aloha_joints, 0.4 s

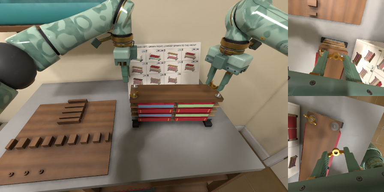R joints 101 44 -74 92 145 -138 -20, 519 -256 237, 0 0 -100, -86 -51 0, 37. L joints 105 11 -80 63 -136 130 96, 573 68 237, -1 1 -100, 100 0 -1, 37. Torso joints 309. Base. Head 0 42. Camera 162 -2 502, 74 0 -67, 0 -100 0
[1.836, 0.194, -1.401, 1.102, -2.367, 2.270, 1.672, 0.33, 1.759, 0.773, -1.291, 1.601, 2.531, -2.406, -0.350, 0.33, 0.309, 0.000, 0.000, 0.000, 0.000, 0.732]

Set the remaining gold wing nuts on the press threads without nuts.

[1.835, 0.202, -1.399, 1.112, -2.366, 2.269, 1.674, 0.00, 1.763, 0.770, -1.295, 1.604, 2.533, -2.406, -0.343, 0.24, 0.309, 0.010, -0.044, 0.000, 0.001, 0.732]
